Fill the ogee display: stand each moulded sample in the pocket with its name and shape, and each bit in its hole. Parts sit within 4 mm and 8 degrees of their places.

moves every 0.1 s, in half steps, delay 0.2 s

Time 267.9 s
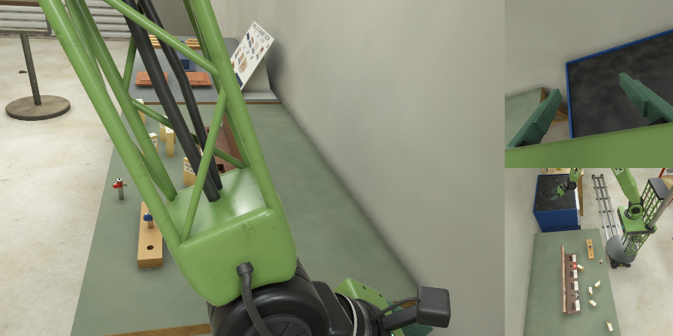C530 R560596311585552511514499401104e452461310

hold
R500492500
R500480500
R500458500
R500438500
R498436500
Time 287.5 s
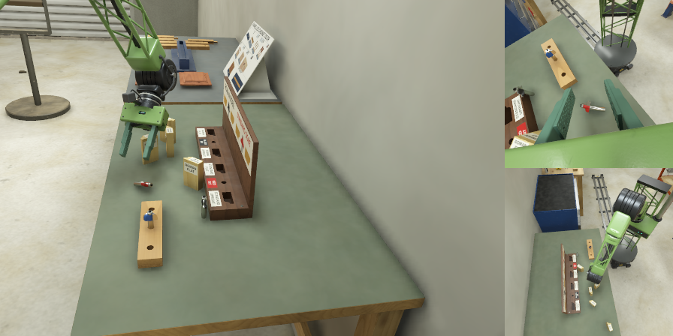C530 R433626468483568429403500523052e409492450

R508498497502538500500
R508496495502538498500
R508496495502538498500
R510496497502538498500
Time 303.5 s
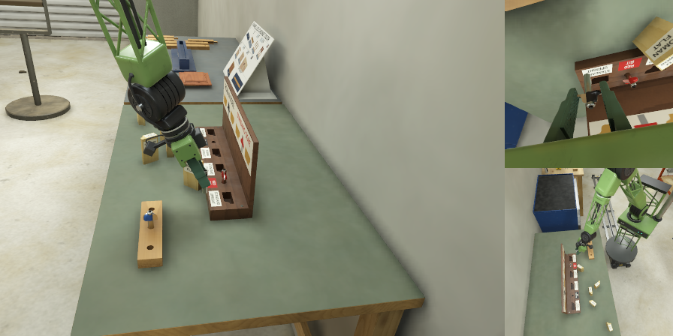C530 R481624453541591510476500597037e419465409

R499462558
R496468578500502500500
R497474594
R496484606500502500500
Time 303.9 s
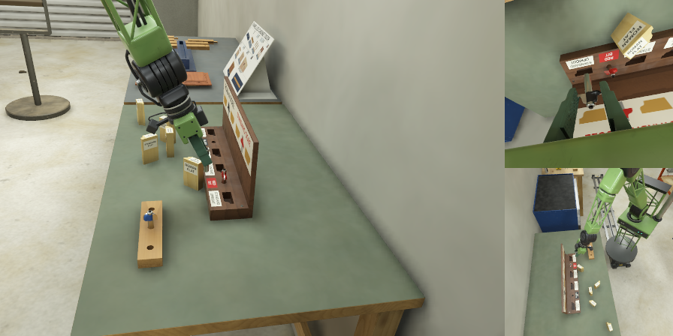C530 R481617464541591510476500597037e414463411

R495492610
R495500614500502498500
R497500612
R497500612
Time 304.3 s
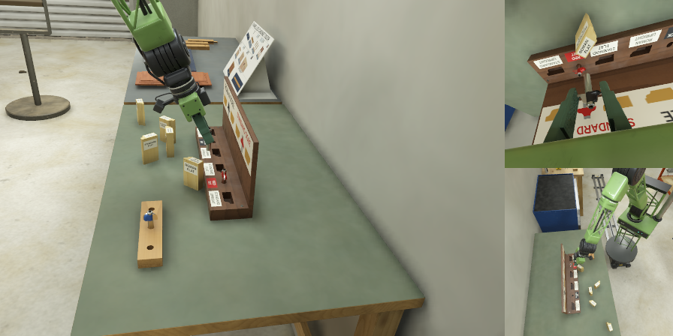C530 R481615487541591509478501597037e411469422

R497500612502502500500
R497504612
R495508610
R495518608
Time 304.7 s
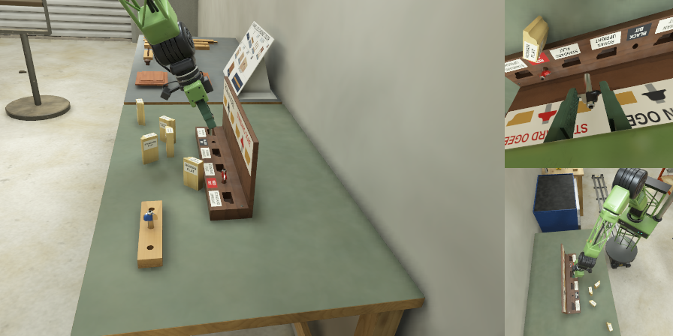C530 R480616511541591508479500598037e409478436

R496532604500502498500
R499552588
R499564566502502500500
R501564540
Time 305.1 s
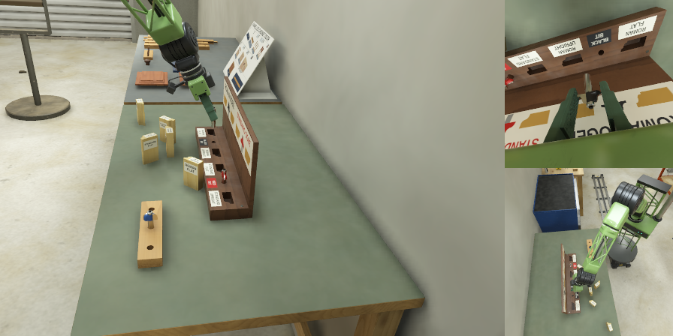C530 R480622533542591508480501598037e409492450

R500556520
R497540508
R498528502
hold
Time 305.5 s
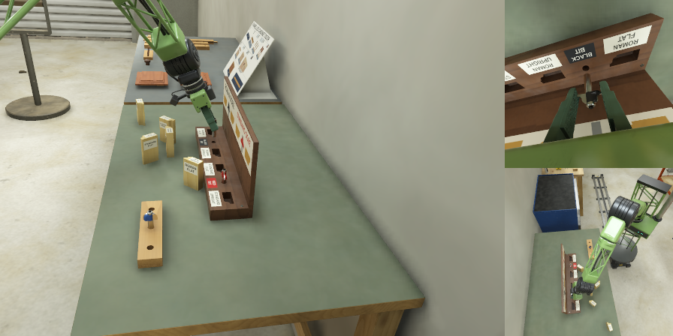C530 R480634539541591508481500598037e411501457

R500504498
hold
hold
hold
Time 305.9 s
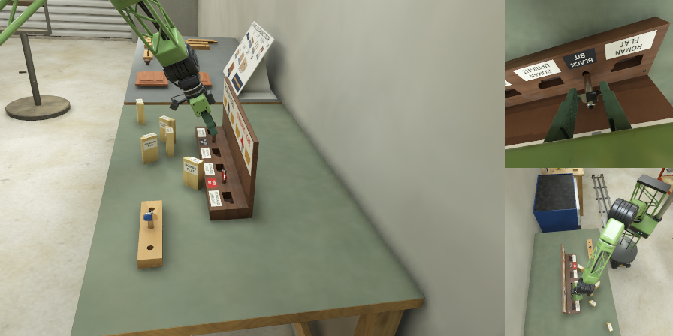C530 R480636539541591508480500598037e412502457

R500498500
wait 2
R500500500
R500502498500500502500
R500504498
R500506500
R500508500
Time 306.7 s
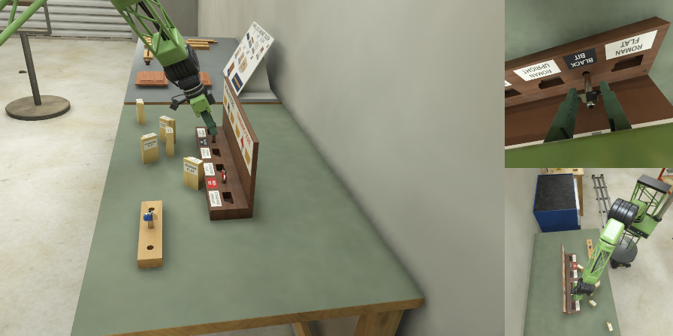C530 R480636538541591508481500598037e412502457

R500510500
hold
hold
hold
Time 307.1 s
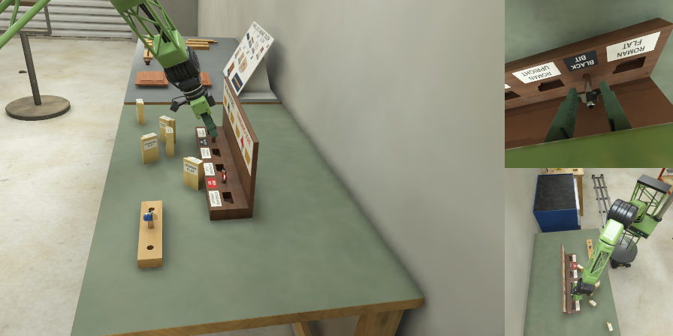C530 R480638538541591508480500598037e412503458

R500508500
R500514500
R500520500
R500518500
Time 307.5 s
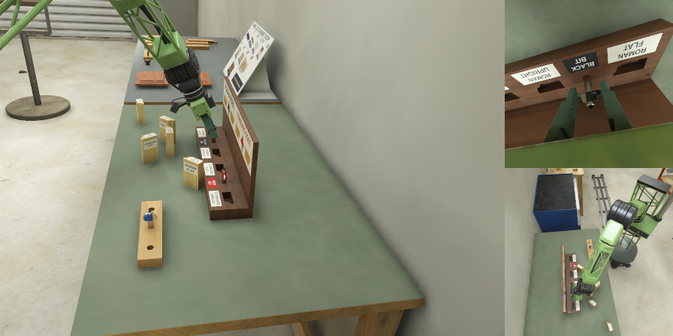C530 R480640538541591508480500598037e413504458

R500514500
R500508500500500500513
hold
hold
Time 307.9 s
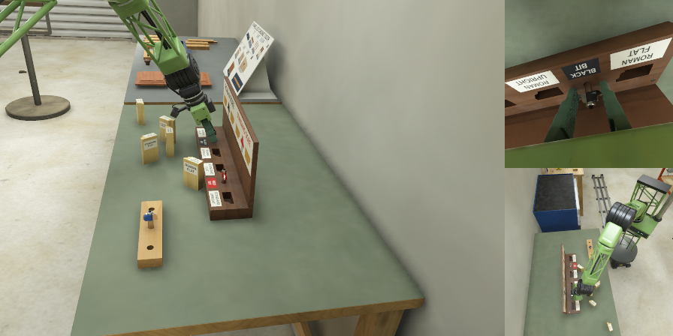C530 R480643538541591508481500598037e413506459

hold
hold
hold
hold
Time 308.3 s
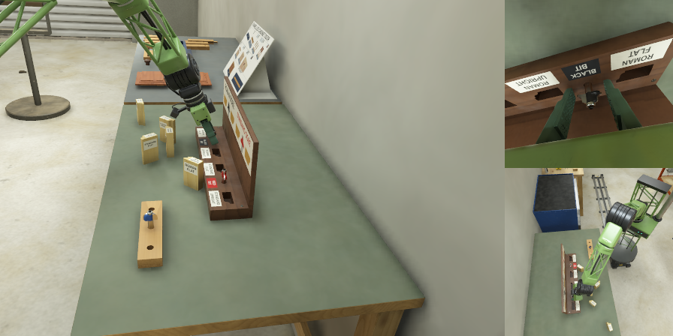C530 R480643538541591508481500598050e413506459

hold
hold
hold
hold
R494488498
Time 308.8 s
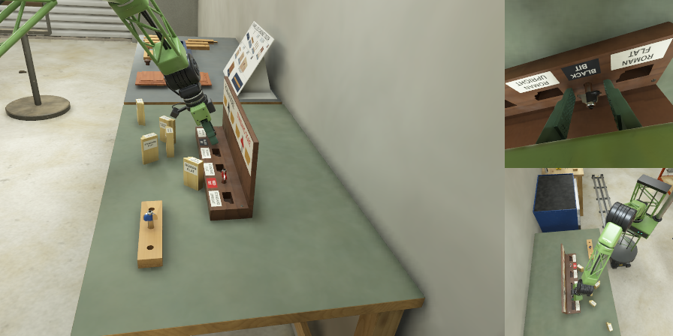C530 R480643538541591508481500598050e413506459

R486472497
R474448496500498500500
R462438499500494500500
R450440502500480498500
R443454506500468498522
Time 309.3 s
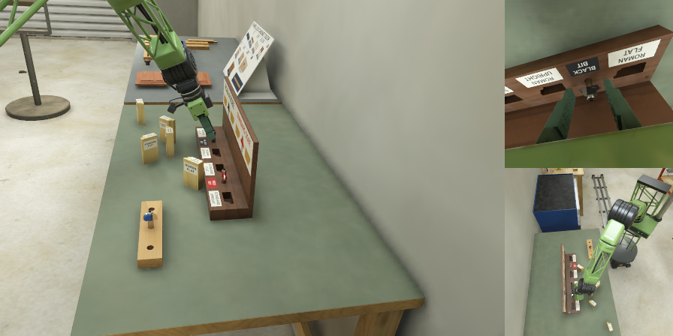C530 R476635538541591509479500598050e409499456

R439468509500462500500
R435474513500460500500
R431480515500460500500
R429484514500460500500
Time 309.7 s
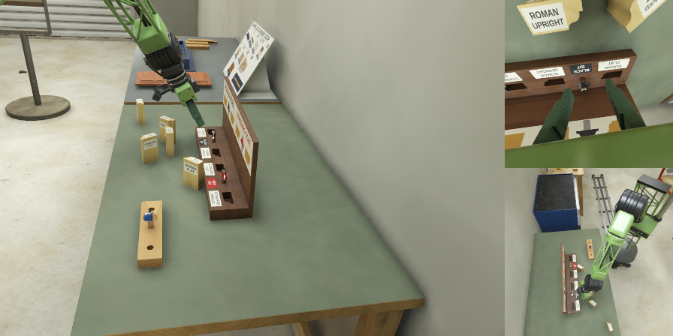C530 R464626539538591518457500590067e401489452

R429488514500460500500
R428494516500462498500
R432500519502464500500
R440510521502466500500
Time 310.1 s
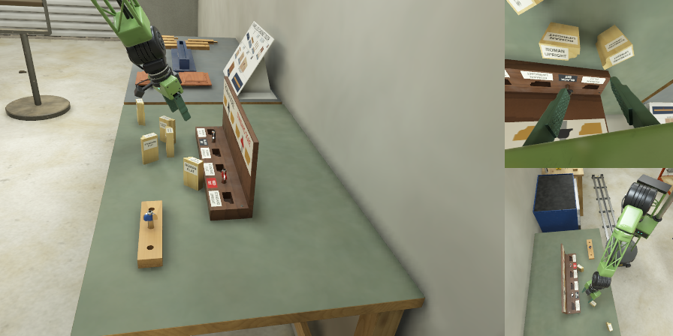C530 R448623543532590529433500574072e394484450

R462518519500476500500
R483522513500488500500
R496514506
hold
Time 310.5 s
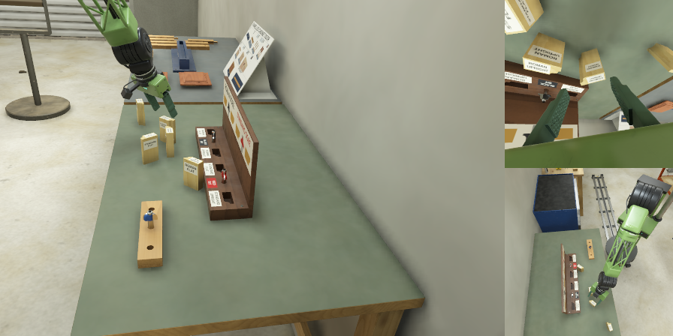C530 R438625547526590535419501558072e392485452

R500498500
hold
hold
hold
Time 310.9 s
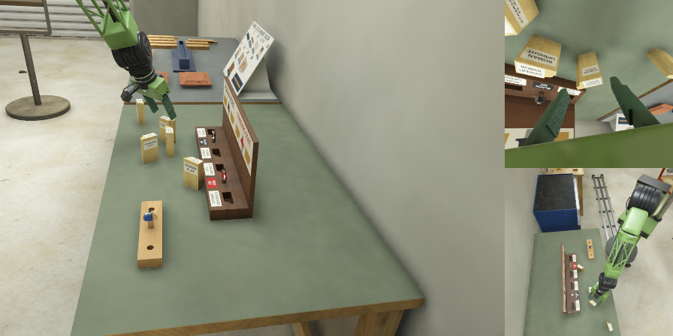C530 R438626547526590536419500558072e392485452

R504512506
R507526511500498502500
R513546517
R516556521
R512550521
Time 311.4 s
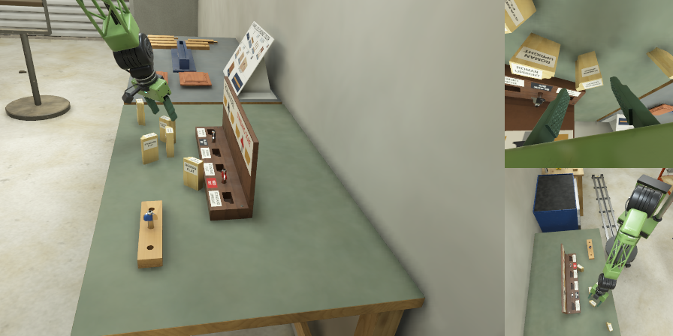C530 R439630549525590536418500557072e394489455

R507532513500500500469
R504508504
R502500502
hold
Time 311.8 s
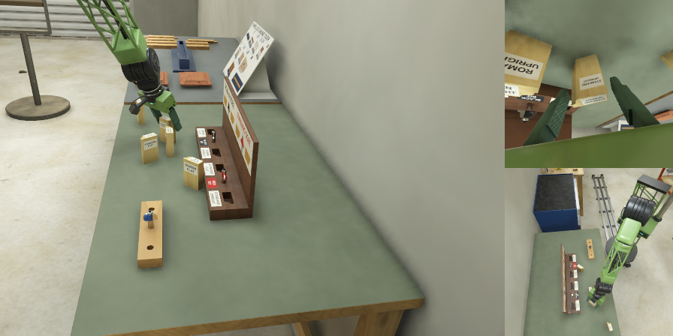C530 R441638552525590536418500557064e396495459

R500498500
hold
hold
R500488500
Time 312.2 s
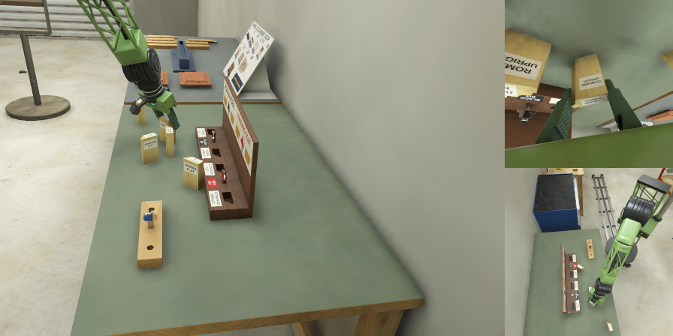C530 R441638552525590536418500557051e396495459

R500472500
R500446498500504500500
R504424494500506500500
R511408483500512500500
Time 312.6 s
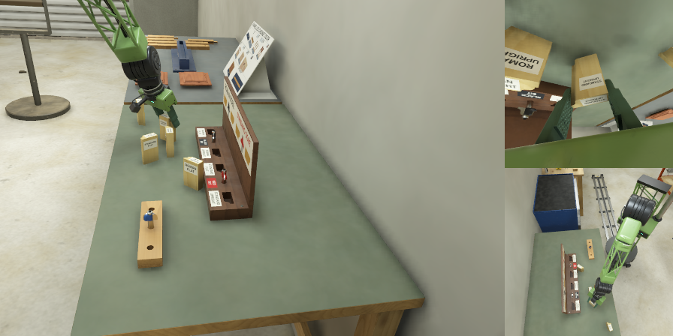C530 R441634552525590536418500558051e395492456

R520404472500518500500
R530412454500520500500
R539424437500520500500
R548444424500520500500
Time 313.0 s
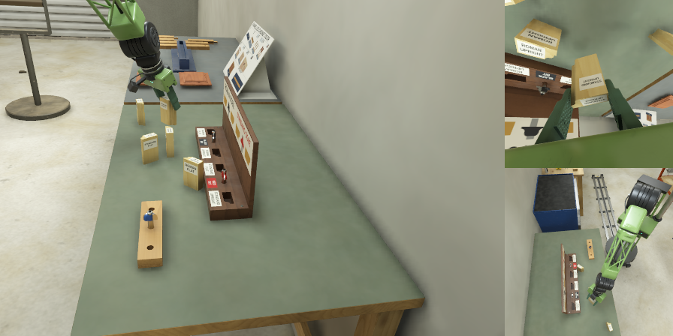C530 R444615548528590533425499566051e393480446

R555462414500520500500
R557480410498522500500
R560490406498522500500
R560500406498520500500
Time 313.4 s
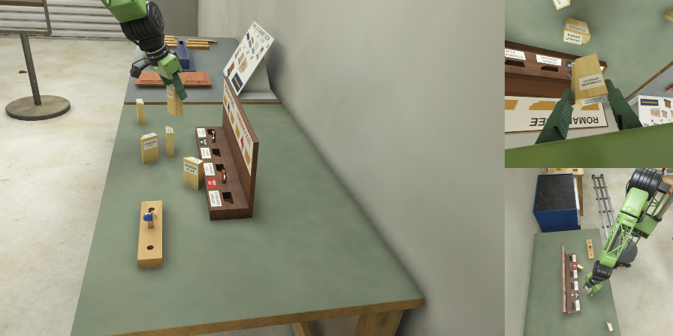C530 R455604531533590529435499576051e396470434

R560500406500520500500
R560500406500520500500
R558500406500520500500
R558500406498520500500
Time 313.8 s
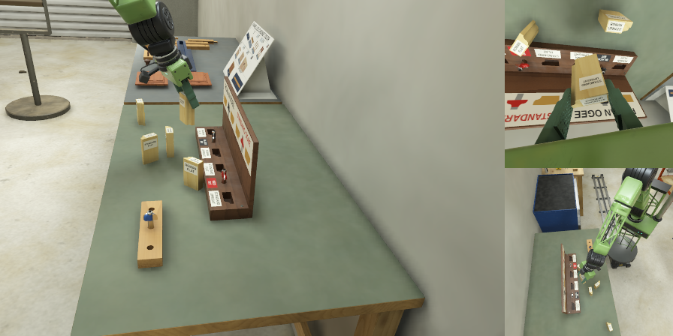C530 R467604511536590524447499585051e401465424

R558500406498522500500
R560502406498522500500
R560504406500520498500
R558510406500520498500
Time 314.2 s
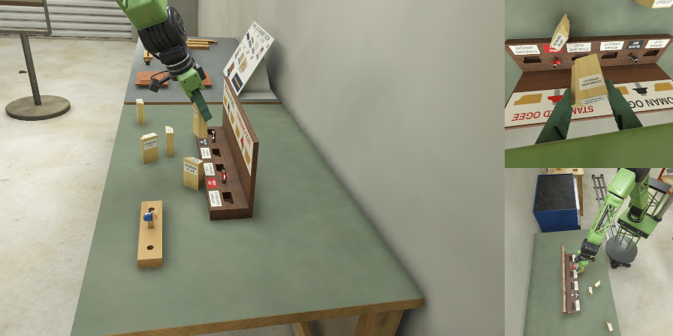C530 R479604491540590517461499592051e407462415

R555520408500520500500
R553538416498520500500
R546556425498516500500
R535572445500510500500
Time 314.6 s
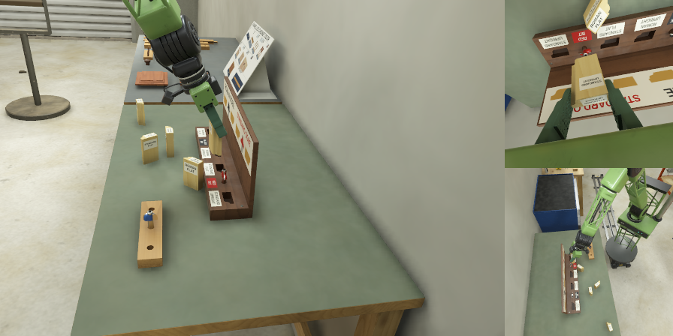C530 R491607471542590512475499597051e415462409

R523576462500504500500
R512570479
R505554490
R500536496
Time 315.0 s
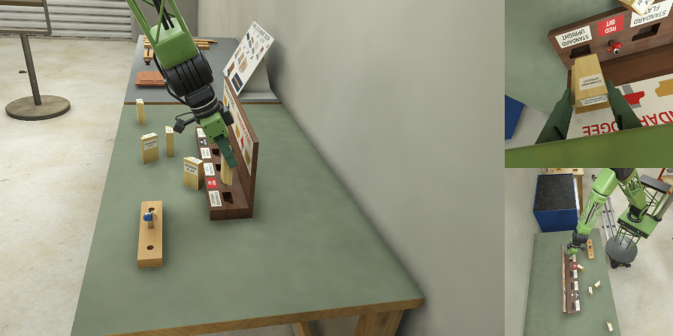C530 R498622460543590509481500598051e425470411

R500524500
R500514500
hold
hold
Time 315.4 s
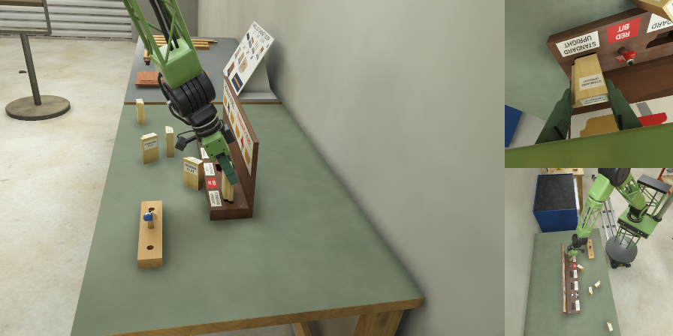C530 R498630459543590509481500598051e429473413

hold
hold
R502498500
R502498500502498498500
R502502498
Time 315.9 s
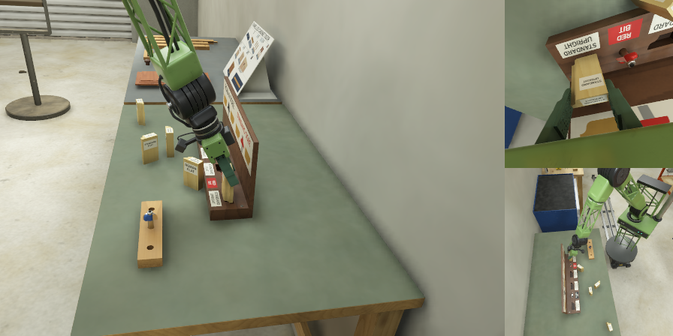C530 R498630459543590509481500598051e429473413

R500504500
R500508500
R500508500
R500506500
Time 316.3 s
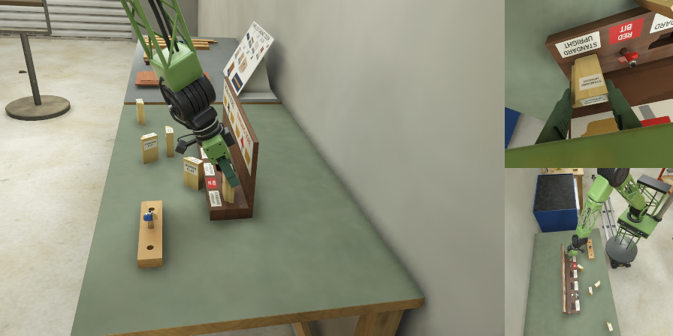C530 R498631459543590510480499598051e429474413

hold
hold
hold
R500508500
R500514500
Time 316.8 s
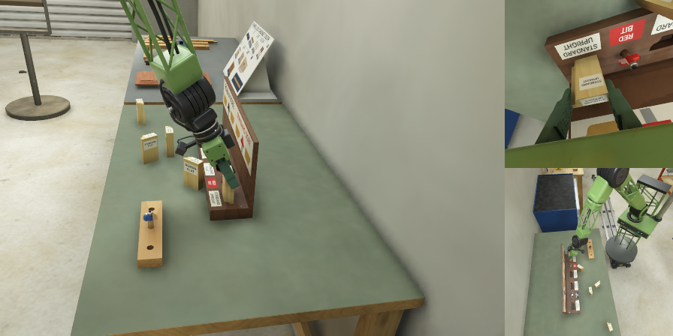C530 R498631459543590510480499598051e430474414

R500520500
R500518500
R500514500
R500508500500500500515
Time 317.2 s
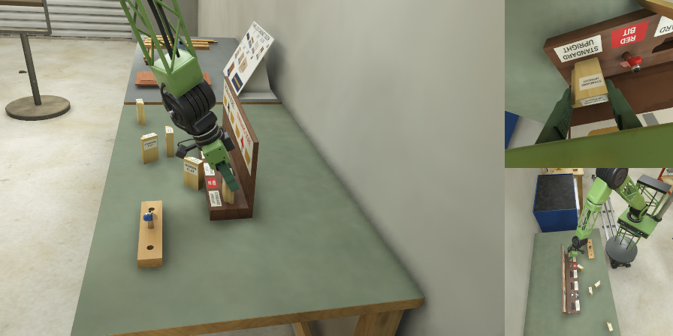C530 R498635459543590510480499598051e431476415

hold
hold
hold
hold
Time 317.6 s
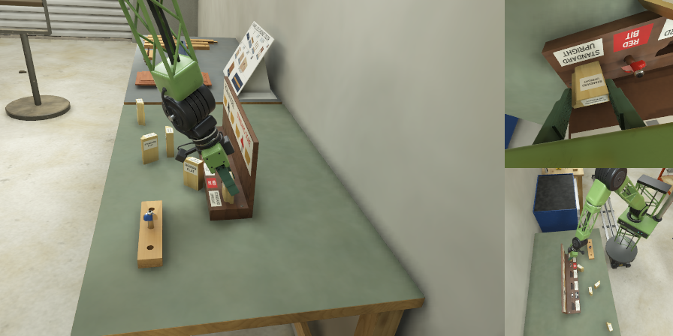C530 R498636459543590510480499598065e432477416

hold
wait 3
R500498500
R494488500
R488474497
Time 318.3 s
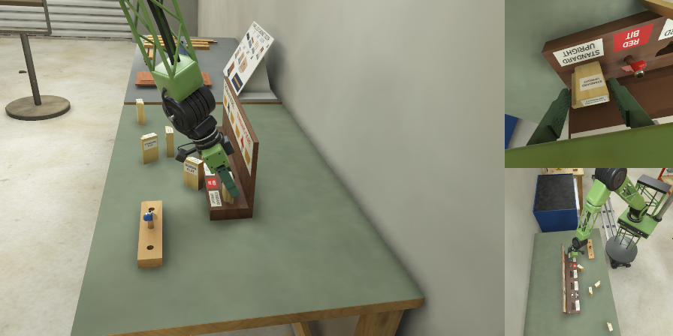C530 R498636459543590510480499598066e432477416

R478454496
R472442500500498500500
R467444513502488500500
R468456528502478500506
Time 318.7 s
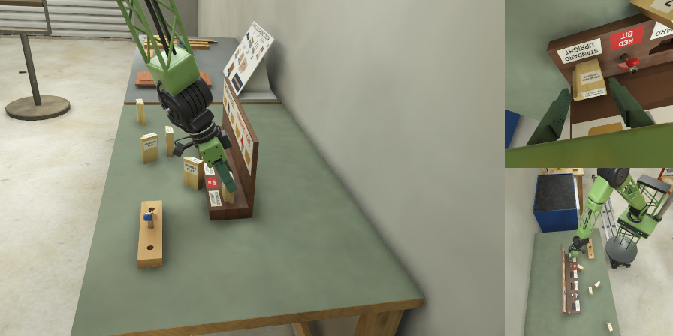C530 R495629459543590510480499598066e425470412

R473472536502470500500
R475480536502464500500
R479486534502460500500
R479488534502460502500
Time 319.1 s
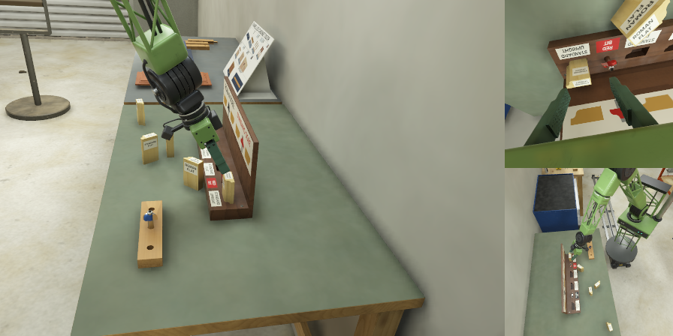C530 R488620466540589520460498591072e420465409

R481490537502460502500
R481492537502460500500
R481492537502460500500
R479492536502460500500
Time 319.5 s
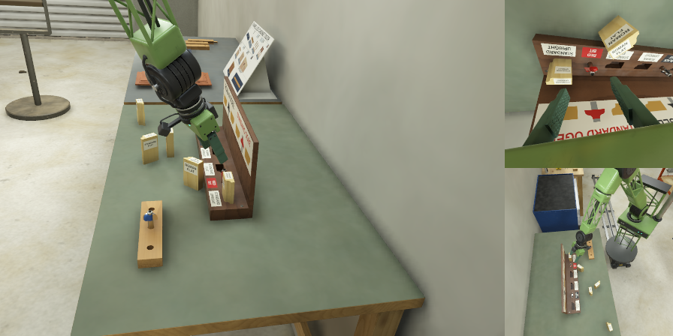C530 R484618472533589531437496578072e419464408

R481494535502460500500
R481494535502462500500
R481496535502462500500
R479494536502460498500
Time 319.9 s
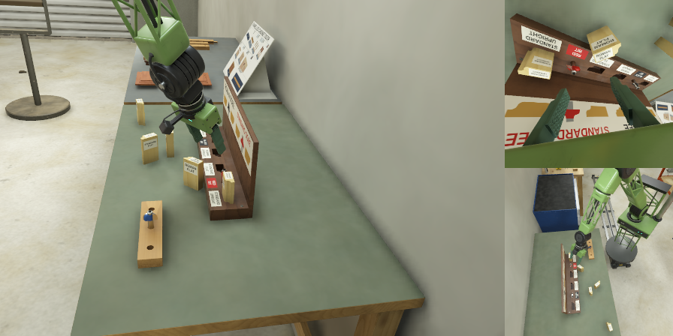C530 R480617480523589540417496556072e420465409

R481496535502460498500
R481496535502460498500
R481496535502460498500
R481496535502460498500
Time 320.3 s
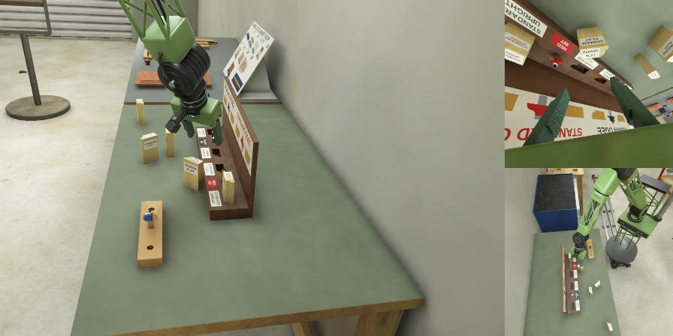C530 R476616487512588546405497530072e421467410

R481498533502462498500
R482500531502462498500
R481498533502460496500
R481498533502460496500
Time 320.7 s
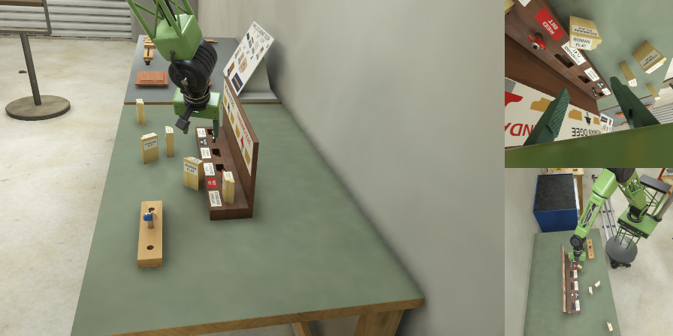C530 R472615495498587549400498498072e423469413

R482498531502462496500
R483498531502462498500
R484498529502460498500
R484500529502460496500
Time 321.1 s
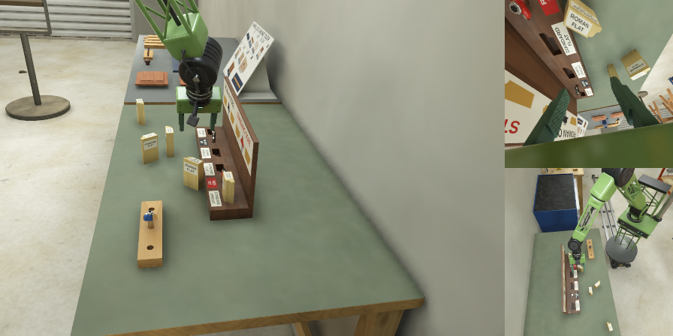C530 R468615501488587548404501473072e424473417

R482500529502462496500
R482500531502462496500
R482502529502460496500
R482500529500460496500
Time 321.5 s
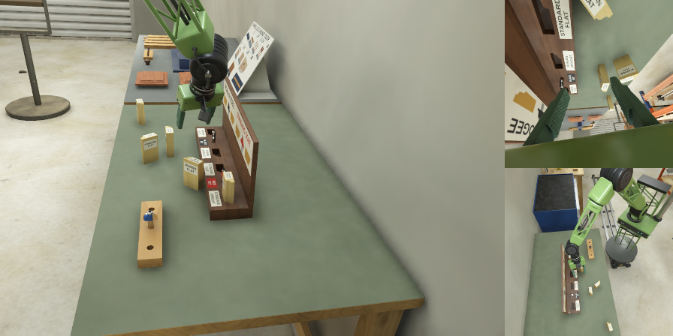C530 R464615508475587543418504443072e426477422

R482500527500462496500
R482502527500462496500
R482504527500462496500
R482504527500460496500
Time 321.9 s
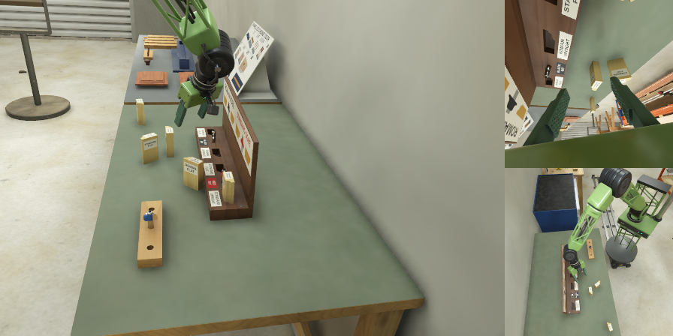C530 R461615513467588536435507424072e426482427

R484506525500460498500
R484506525498462498500
R482506525498462496500
R480508524498462496500
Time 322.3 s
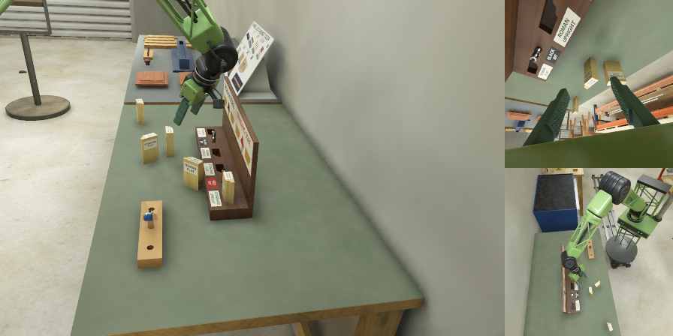C530 R458616519460588525460508409072e426488434

R484508523498462498500
R484510523496460498500
R482514521496460498500
R480516519494462498500
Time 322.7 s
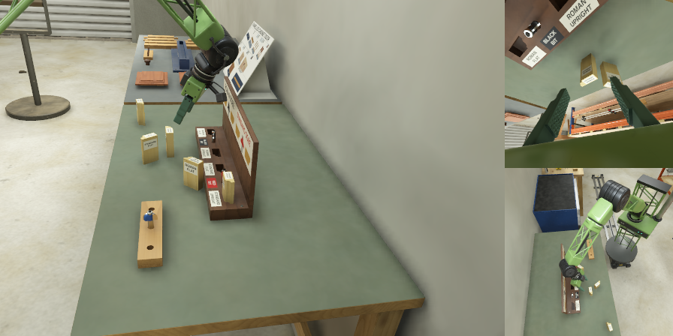C530 R454617524457590511488507401072e424494442

R479522516494464500500
R477530516492466501500
R479532510494478502500
R484528505496490502500
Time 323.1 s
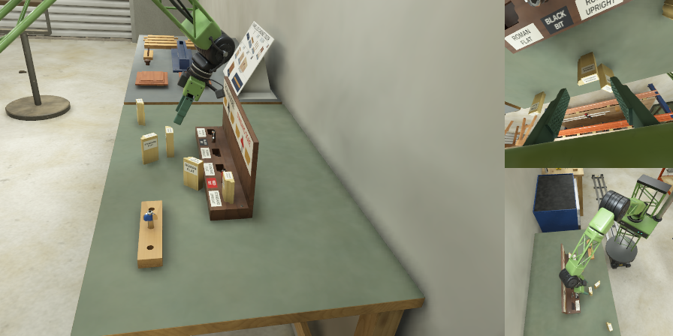C530 R449622528457590493519502402072e422503451

R492514497498496500500
R498506500
hold
hold
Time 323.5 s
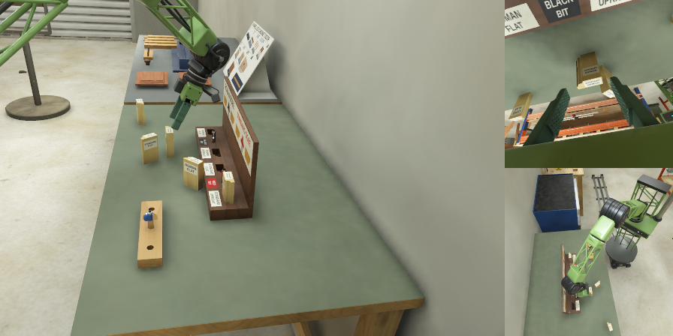C530 R447626529458590489524500403072e421506454

hold
hold
R494512498
R486526495
R476544494
